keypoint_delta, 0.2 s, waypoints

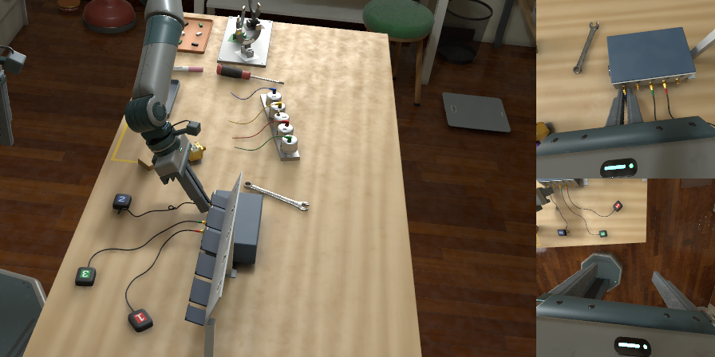R -403 746 929, 0 100 0, -27 0 -96, 128. L -62 1102 1265, 50 86 -9, -8 -5 -100, 7. Camera 1136, 5 63 78, 100 -8 0

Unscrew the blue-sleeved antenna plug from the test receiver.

R500500500501500500500500500 L503509539493475432491489414
